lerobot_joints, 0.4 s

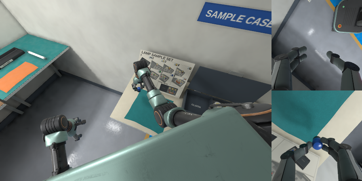R joints 25 -4 74 -3 -98 -82, 548 -209 111, 0 0 -100, 11 99 0, 22, tips 0 -20 145, 12 18 146, -12 20 147. L joints -12 3 119 3 -99 2, 382 250 125, 15 0 -99, -99 0 -15, 53, tips 0 36 146, 12 -35 146, -12 -35 146. Torso joints 860. Base. Head -20 57. Camera 118 -22 808, 51 -19 -84, -34 -94 0
{"right_j1.pos": 24.6, "right_j2.pos": -3.6, "right_j3.pos": 73.6, "right_j4.pos": -3.1, "right_j5.pos": -98.1, "right_j6.pos": -82.4, "right_grip.pos": 17, "right_thumb_x.pos": 0.0, "right_thumb_y.pos": -20.0, "right_thumb_z.pos": 144.9, "right_index_x.pos": 11.5, "right_index_y.pos": 17.6, "right_index_z.pos": 145.8, "right_middle_x.pos": -11.5, "right_middle_y.pos": 20.0, "right_middle_z.pos": 146.6, "left_j1.pos": -11.6, "left_j2.pos": 3.1, "left_j3.pos": 119.5, "left_j4.pos": 2.8, "left_j5.pos": -98.9, "left_j6.pos": 1.6, "left_grip.pos": 42, "left_thumb_x.pos": 0.0, "left_thumb_y.pos": 35.6, "left_thumb_z.pos": 145.6, "left_index_x.pos": 11.5, "left_index_y.pos": -34.9, "left_index_z.pos": 146.5, "left_middle_x.pos": -11.5, "left_middle_y.pos": -34.9, "left_middle_z.pos": 146.5, "t1.pos": 859.6, "forward.pos": 0.0, "left.pos": 0.0, "turn_left.pos": 0.0, "pan.pos": -20.0, "tilt.pos": 57.2}

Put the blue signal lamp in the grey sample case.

{"right_j1.pos": 24.2, "right_j2.pos": -3.5, "right_j3.pos": 74.2, "right_j4.pos": -3.0, "right_j5.pos": -98.4, "right_j6.pos": -82.4, "right_grip.pos": 5, "right_thumb_x.pos": 0.0, "right_thumb_y.pos": -10.6, "right_thumb_z.pos": 141.8, "right_index_x.pos": 11.5, "right_index_y.pos": 12.7, "right_index_z.pos": 144.4, "right_middle_x.pos": -11.5, "right_middle_y.pos": 11.2, "right_middle_z.pos": 144.3, "left_j1.pos": -11.9, "left_j2.pos": 3.0, "left_j3.pos": 119.8, "left_j4.pos": 2.7, "left_j5.pos": -98.9, "left_j6.pos": 1.5, "left_grip.pos": 43, "left_thumb_x.pos": 0.0, "left_thumb_y.pos": 35.9, "left_thumb_z.pos": 145.7, "left_index_x.pos": 11.5, "left_index_y.pos": -35.3, "left_index_z.pos": 146.5, "left_middle_x.pos": -11.5, "left_middle_y.pos": -35.3, "left_middle_z.pos": 146.5, "t1.pos": 859.6, "forward.pos": 31.3, "left.pos": -26.4, "turn_left.pos": -12.9, "pan.pos": -20.0, "tilt.pos": 57.2}
